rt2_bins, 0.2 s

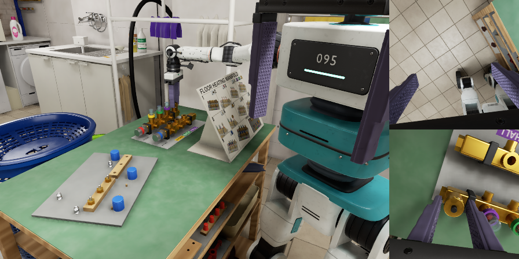R 91 -800 886, 0 0 -100, 80 60 0, 43. L 474 183 1207, 0 0 -100, 0 -100 0, 128. Base. Camera 737 354 1328, -51 -76 -41, -83 55 1

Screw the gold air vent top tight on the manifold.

0 128 128 128 128 129 213 169 128 128 128 128 128 128 0 128 128 128
